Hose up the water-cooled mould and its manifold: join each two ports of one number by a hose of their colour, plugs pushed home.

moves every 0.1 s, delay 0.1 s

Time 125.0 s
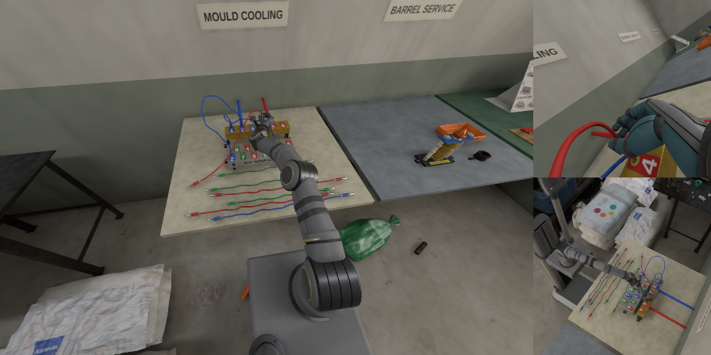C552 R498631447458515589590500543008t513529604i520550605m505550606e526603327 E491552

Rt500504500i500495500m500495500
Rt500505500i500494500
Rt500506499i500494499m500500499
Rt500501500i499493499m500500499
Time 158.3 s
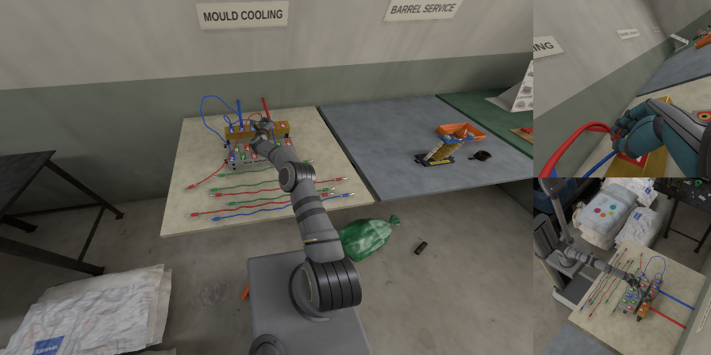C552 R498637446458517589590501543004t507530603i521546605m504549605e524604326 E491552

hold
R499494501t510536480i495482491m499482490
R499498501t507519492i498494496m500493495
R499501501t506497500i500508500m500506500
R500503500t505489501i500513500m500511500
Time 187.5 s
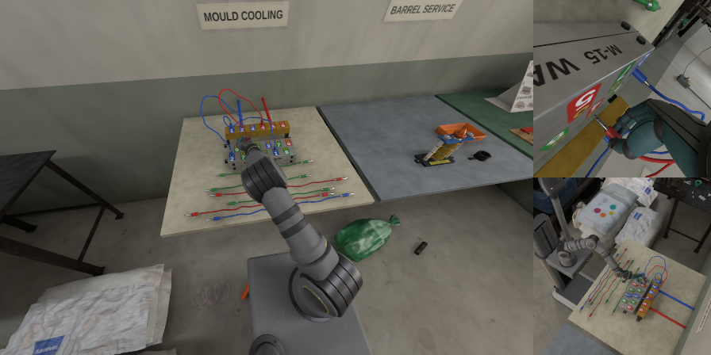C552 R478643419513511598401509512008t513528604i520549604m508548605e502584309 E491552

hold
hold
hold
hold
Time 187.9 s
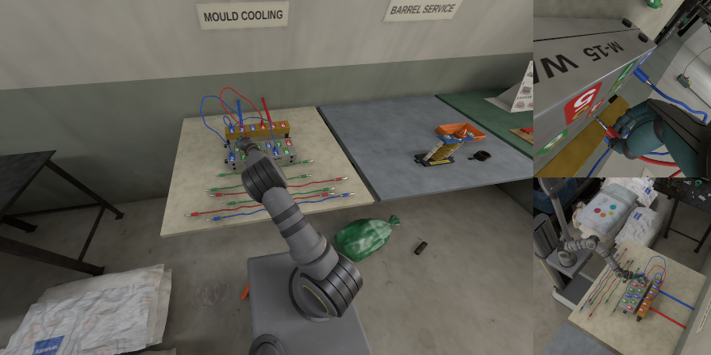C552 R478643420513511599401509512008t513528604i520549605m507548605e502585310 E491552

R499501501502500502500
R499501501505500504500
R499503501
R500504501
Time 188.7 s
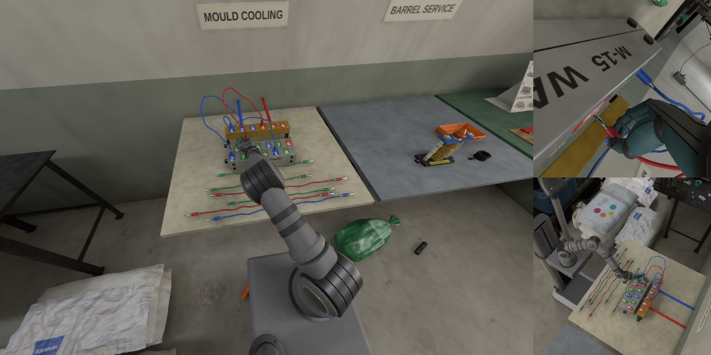C552 R478645420513507599401504513008t515528604i520550605m507548605e501587310 E491552

Re499503501
hold
hold
R499501501
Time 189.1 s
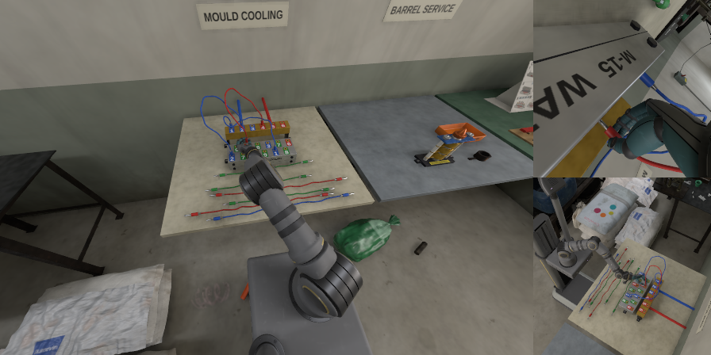C552 R478646420513507599401504513008t514528604i520549605m507548605e500588311 E491552

hold
hold
hold
R500505501t504532483i497486494m497482489
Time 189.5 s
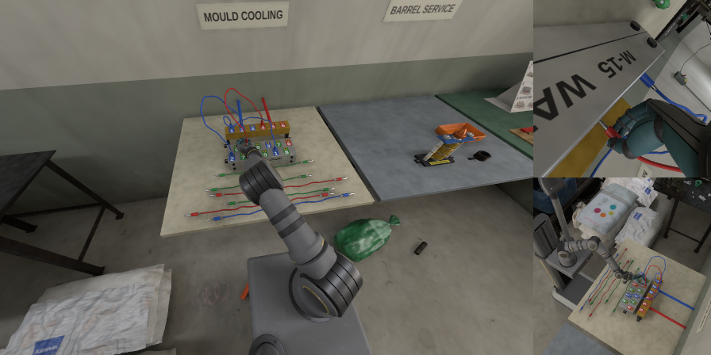C552 R478646420513507599401504513008t514528604i520549605m507548605e500588311 E491552

R500509501t505537478i497484492m496480486
R499513501t505539477i496482491m497478486
R499513501i496482492m498479487
R500512501i494484493
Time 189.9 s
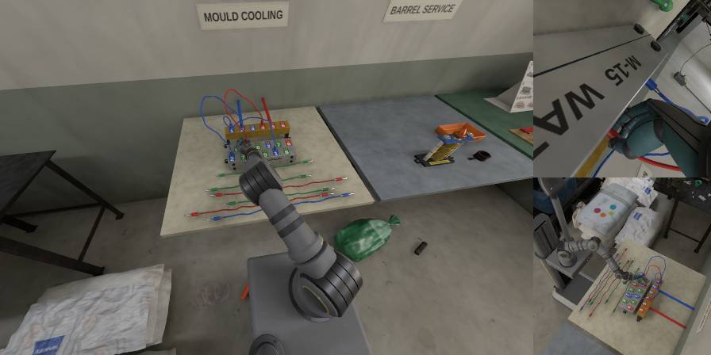C552 R477648420513506599401504513007t513528604i523547604m505547604e500590311 E491552

hold
R502509501
Rt510539476i500482491
hold
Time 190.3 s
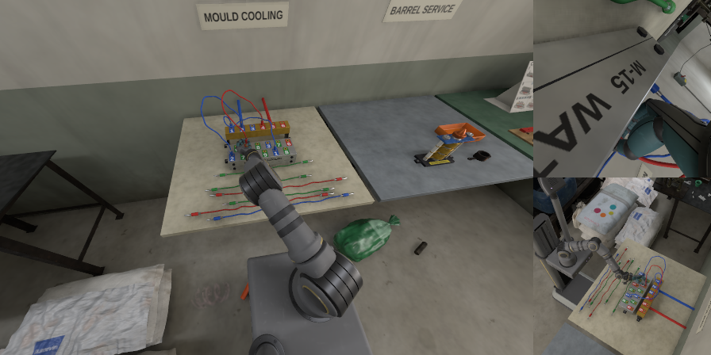C552 R477649420513506599401504513007t509528604i515548604m505547605e499591312 E491552

hold
Rt510539476i497484493
hold
Rt510540476i496485494
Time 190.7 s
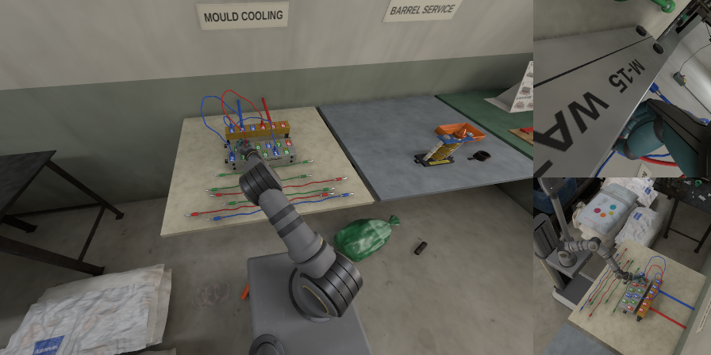C552 R477649420513506599401503513007t511528604i522547605m506547605e500591312 E491552

R503508501t505530486i494487494m499486492
R503505501t501509497i496496498m500496498
R503500501t500499500i499501500m501501500
R503495502499501500500t502499500i501501500m503501500
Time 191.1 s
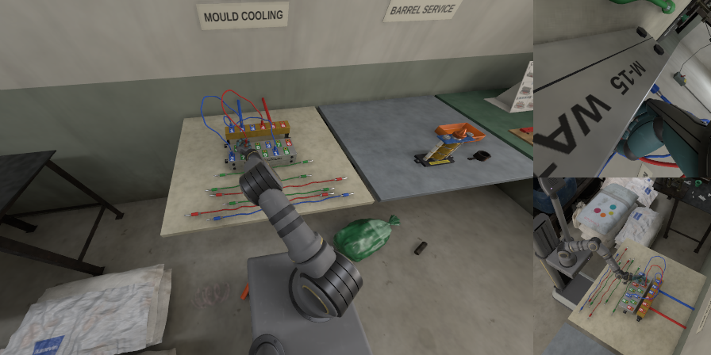C552 R477649420513507599401504513009t509527604i521548605m503548605e500591312 E491552

R502493502499501501500t501499500i501502500m501502500
R502492503500500502500t500498500i500502500m500502500
R501490503500500503500t500497500i500504500m500505500
R501491503t501498500i499504500m500504500
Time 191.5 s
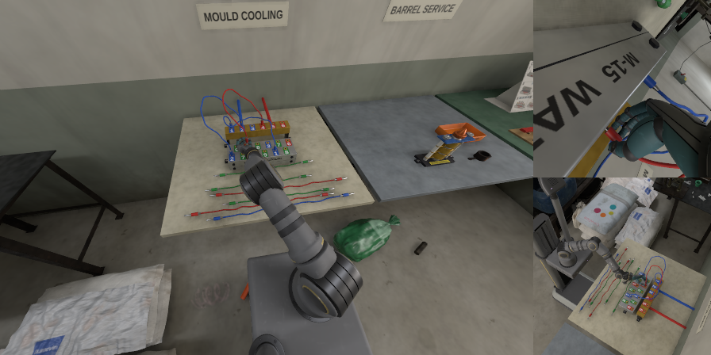C552 R478647420513508599401502513014t511524604i523551605m505550605e500589311 E491552

R500491502500500502500t502500500i498504500
Ri497501500
Ri498500500
Rt501501500
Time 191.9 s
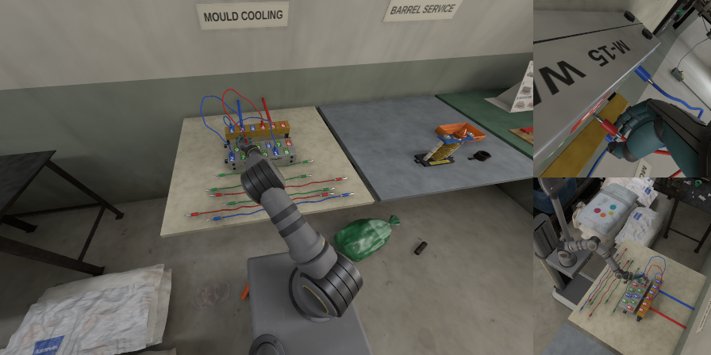C552 R478644421513508599401500513018t512523604i521555605m505554605e501588311 E491552

hold
hold
hold
Rt500504500i500497500m500496500
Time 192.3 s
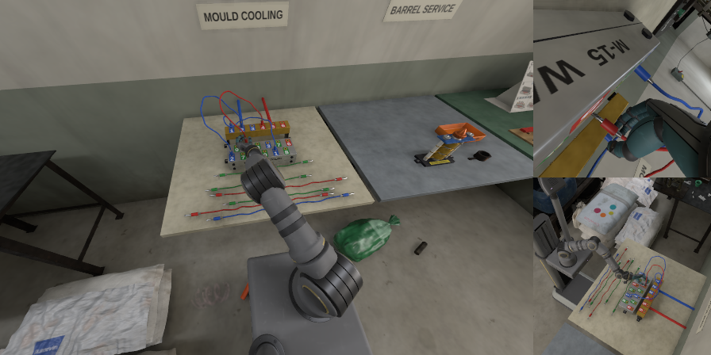C552 R478644421513508599401500513017t513524604i520554605m505554605e501588311 E491552

Rt500505500i500496500m500495500
Ri500495500m500495500
Rt500504500i500495500m500495500
Rt500504500i500495500m500495500
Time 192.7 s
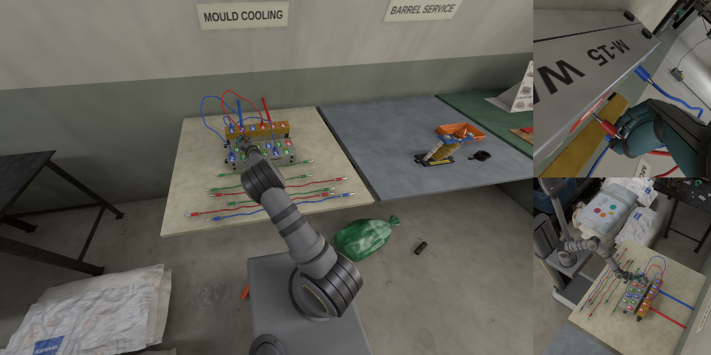C552 R478644421513508599401500513009t513528604i520551605m505549605e501588311 E491552

Rt500504500i499500500m500495500
Rt500499500m500495500
Rt501510497i498493498m500496498
Rt503525488i497484494m499489493
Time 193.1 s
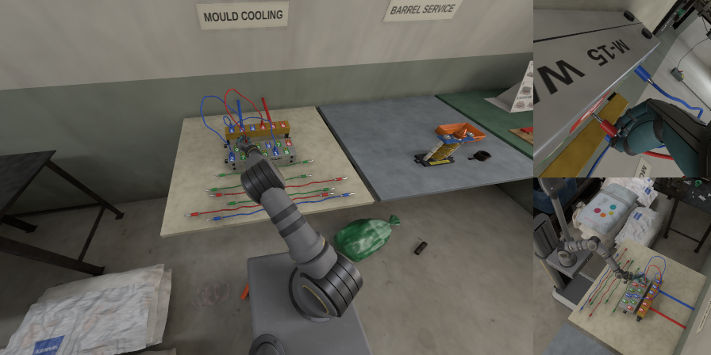C552 R478644421513508599401500513005t513530605i520550606m505544606e501588311 E491552

Rt505536479i496478491m498484489
Rt505535478i496479490
hold
Rt505531480
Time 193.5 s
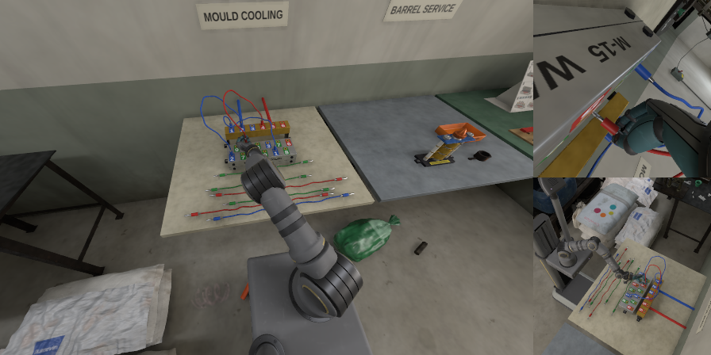C552 R478644421513508599401500513000t513536602i521548606m505539602e501588311 E491552

R500504499
R500507499t505531480
R500511499
R499515499
R499519499
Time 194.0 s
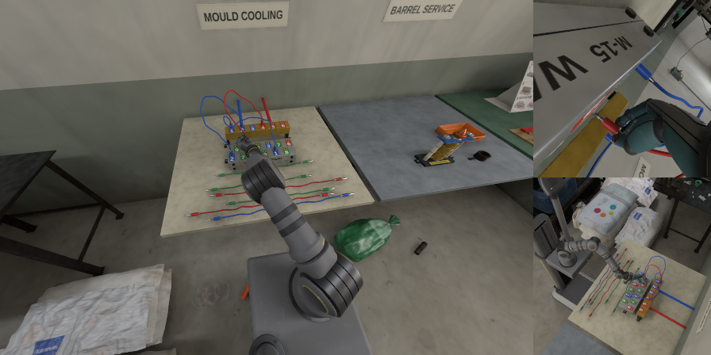C552 R478644421513507599401499513000t513537602i521547606m505538602e501588312 E491552

R500523498
R500526497
R500528496
hold
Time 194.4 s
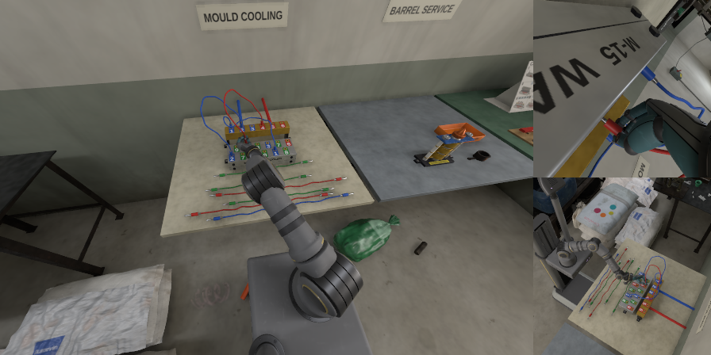C552 R478645423513505599401498513000t511537602i521545605m505537601e501591313 E491552

hold
R499502503500500500500
hold
R499503502500500500500
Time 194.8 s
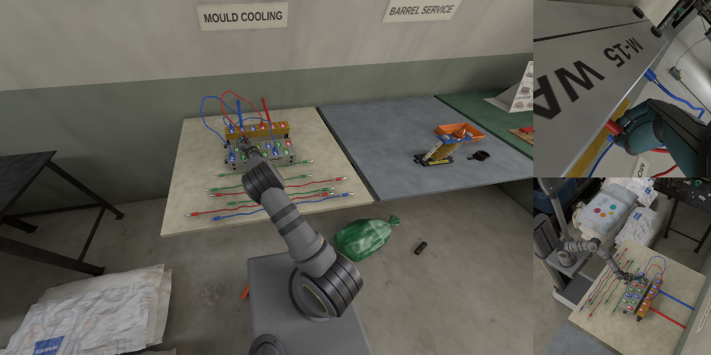C552 R478645423513505599401498513000t511537602i521545605m505538601e501591314 E491552

hold
hold
R499502500
R499501500
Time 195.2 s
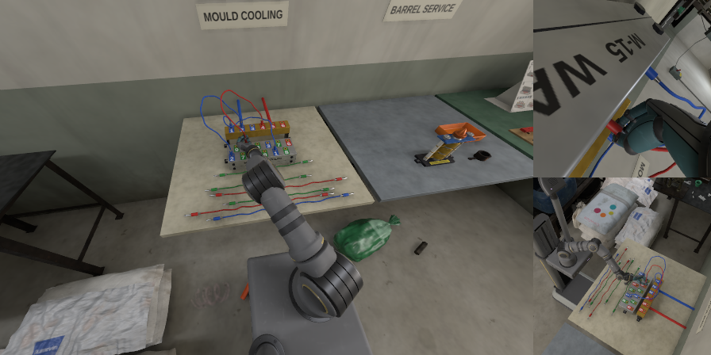C552 R478645423513505599401498513000t512537602i521544604m505537601e501591313 E491552

R499501501
hold
R499502500
R499506498499500499500
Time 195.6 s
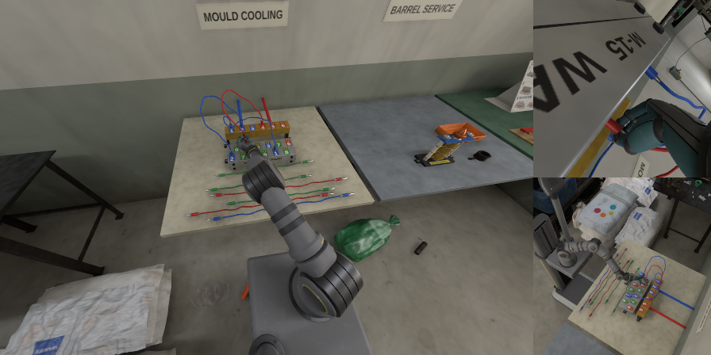C552 R478645423513505599401498513000t513537602i521544604m505537601e501591313 E491552

R499510495498500498500
R499514494
R499517492497500498500
Rt506531480
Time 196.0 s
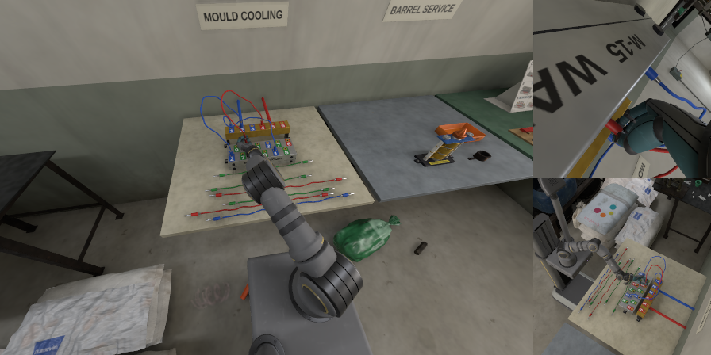C552 R478645423513505599401498513000t512537602i521544604m505537601e501591313 E491552

hold
R499515493m499490494
Ri495482491
hold
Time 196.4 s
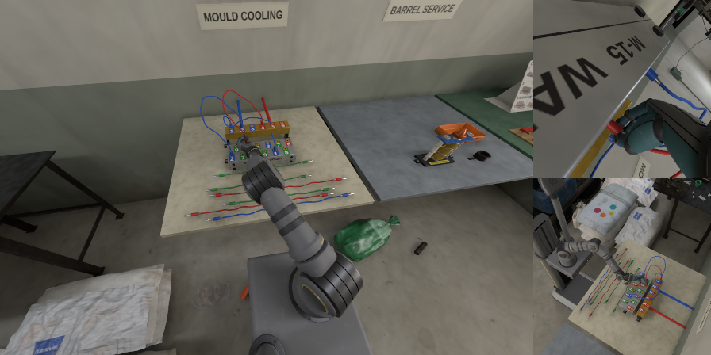C552 R478645423513505599401499513000t512537602i520545605m505537601e501591313 E491552

hold
hold
hold
R498520493
R498524493
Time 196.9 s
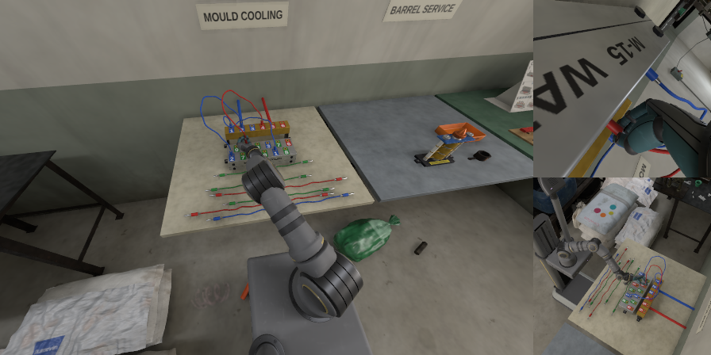C552 R478645423513506599401499513000t511537602i519545605m504537601e501591313 E491552

R498521493
R498517493
R498516493
hold
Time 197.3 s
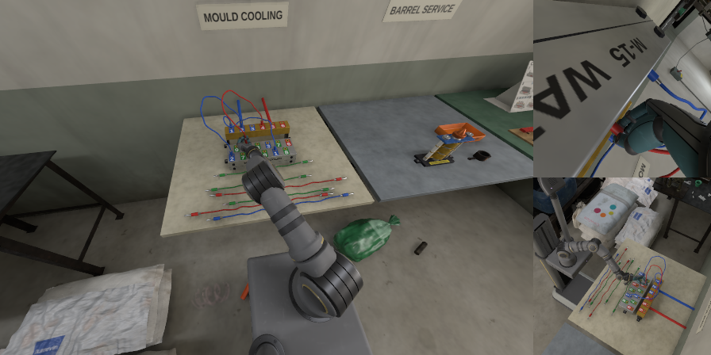C552 R478646423513505599401499513000t511537602i519545605m504537601e501591313 E491552

R498516493
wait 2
R498508493t506528484i497483492m499492495
R498502493t504513494i499494497m500502500
R498504493t502493501i501506500m501515503
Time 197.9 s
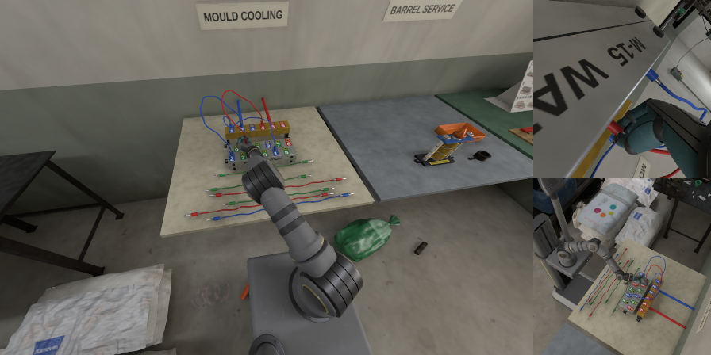C552 R478646423513506599401499513000t511537603i519545605m505537601e501591313 E491552

R498507493t501486502i501510500m501517503
R497508494i501510500m501520503
R498505497t502489501i500508500m500514502
Rt501495500i500503500m500505501
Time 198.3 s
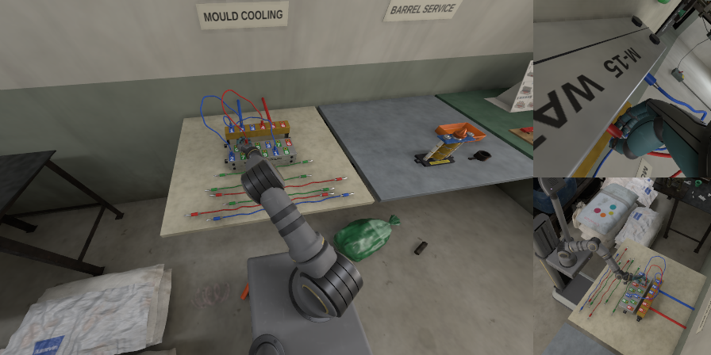C552 R478647421513507599401500513015t512527604i520554605m505553605e501590312 E491552

Rt500498500i500499500m500499500
Ri500498500
hold
Rm500499500
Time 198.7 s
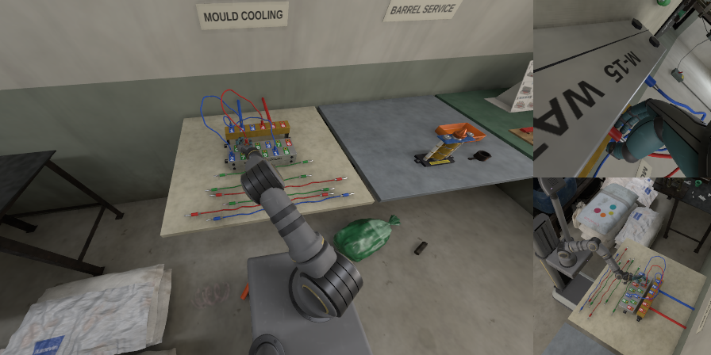C552 R478647420513507599401500513022t513522604i520556605m505557605e501590312 E491552

Rm500499500
hold
R500502502
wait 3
R500498501t500503500i500498500m500498500
R500494501t501508498i499496499m500497499
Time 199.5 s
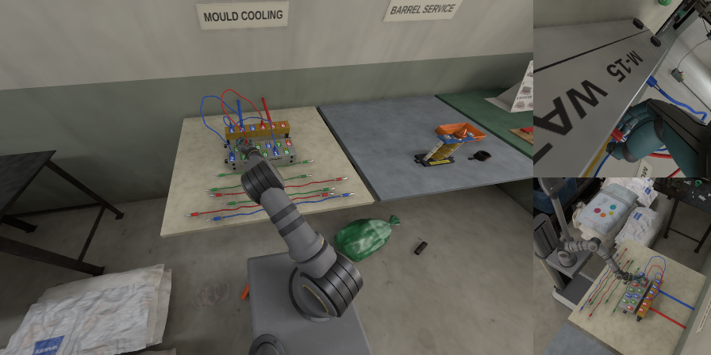C552 R478647421513507599401500513022t513522604i520556605m505556605e501590312 E491552

R500492501t500502500i500498500m500498500
R500491501t501508498i499496499m500496499
R500492501t501516494i499491497m499492497
R500493500t499498501i500501501m500501501
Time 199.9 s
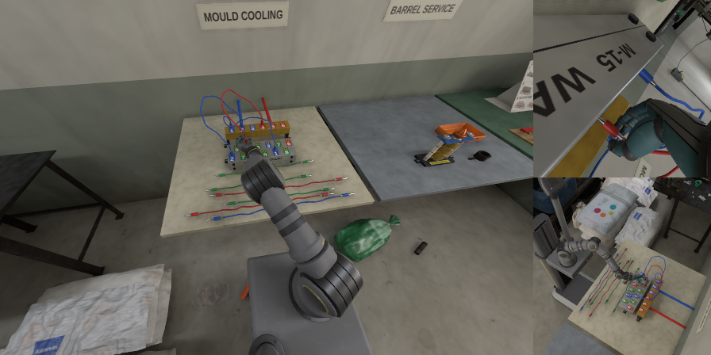C552 R478645421513507599401500513014t513527604i520554605m505553605e501588311 E491552

R500495500t499493502i501503501
Rt499490503
R499500501t500495501i500501500
Rt500499500
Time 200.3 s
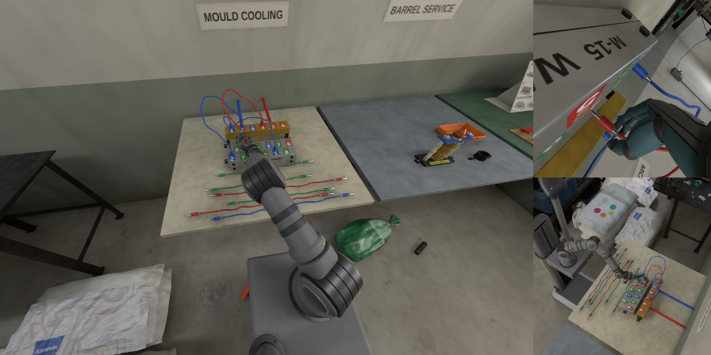C552 R478643420513507599401500513016t513526604i520554606m505554605e501587311 E491552

hold
hold
Rt500504500i500496500m500496500
Rt500505500i500494500m500494500
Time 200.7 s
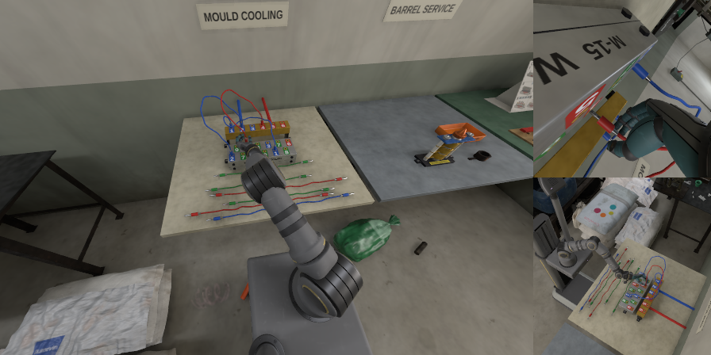C552 R478643420513507599401500513017t513524604i520554605m505554606e501587311 E491552

hold
Rt500505500i500494500m500494500
Rt500504500i500499500m500494500
Rt500504500m500494499
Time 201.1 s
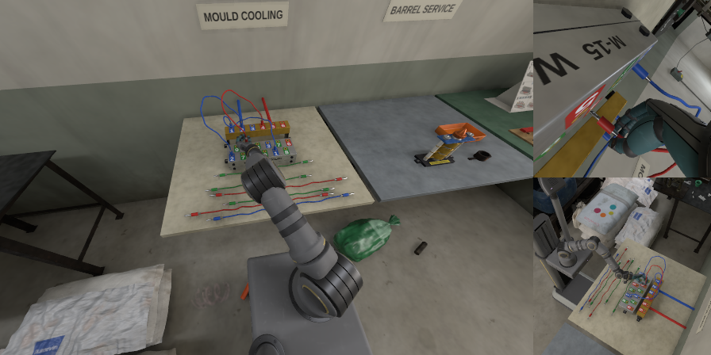C552 R478643420513507599401500513007t513529604i520549606m505548606e501587311 E491552

Rt500505500
Rt500499500m500494500
hold
Rt500501499i500498499m500495499
